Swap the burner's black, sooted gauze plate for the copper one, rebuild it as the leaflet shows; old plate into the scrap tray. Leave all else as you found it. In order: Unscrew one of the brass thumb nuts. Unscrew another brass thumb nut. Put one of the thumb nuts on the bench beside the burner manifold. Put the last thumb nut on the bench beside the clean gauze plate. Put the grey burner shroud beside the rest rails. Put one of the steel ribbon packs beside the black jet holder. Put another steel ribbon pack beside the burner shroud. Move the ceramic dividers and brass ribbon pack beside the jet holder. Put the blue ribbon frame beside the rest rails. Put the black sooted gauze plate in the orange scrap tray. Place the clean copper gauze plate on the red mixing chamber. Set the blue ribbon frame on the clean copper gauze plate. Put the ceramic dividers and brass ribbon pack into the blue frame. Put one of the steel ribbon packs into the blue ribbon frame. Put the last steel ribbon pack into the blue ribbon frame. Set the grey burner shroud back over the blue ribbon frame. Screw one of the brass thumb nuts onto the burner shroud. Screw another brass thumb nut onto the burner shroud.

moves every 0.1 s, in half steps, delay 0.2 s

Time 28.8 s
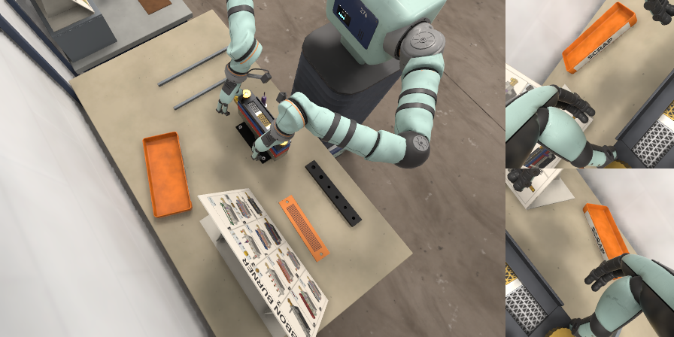C572 R489700364515598514428521434046t510512604i518571605m503571605e497634447 L515700327519598510585479547046t515488604i518429606m503430606e598660313

R522498514t502496500 L522496504t498504500
R518500522t501493500 L522496512t499506500
R514500528t499491500 L520496520
R502498532t497491500 L512496528t502507501
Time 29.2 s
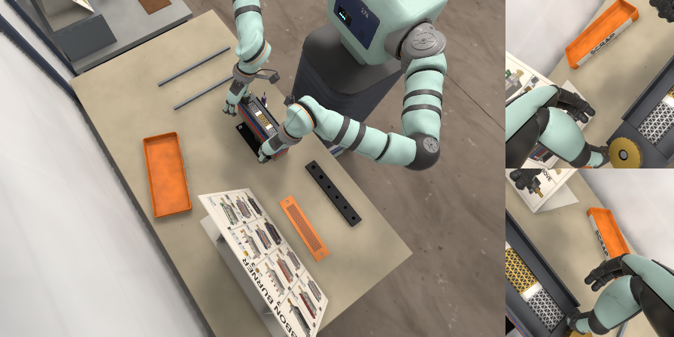C572 R494699365515598514428521434045t516513604i518571605m503571605e497633448 L519700326518598510586479547046t511488604i518429606m503430606e603659312

R490496532t495492500 L502494532t503507501
R478498526t492494500 L490494532
R470498518t491498500 L478496526t507502500
R468498504t490504500 L470498514t509498500
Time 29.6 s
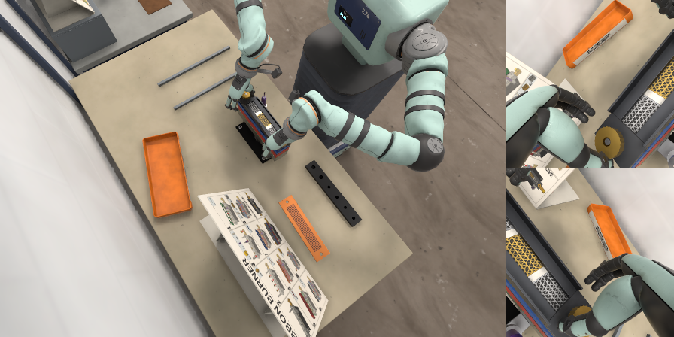C572 R493699370515598514428520434057t518501604i518571605m503571605e495632452 L521699331518598510586479547055t507497604i518429606m503430606e602658312

R470498492t492509500 L468498502t508493500
R478500478t496512500 L474498488500500500500t505490500
R490500472t501512500 L482498478t500489500
R506498474t504509500 L496498474t497492500
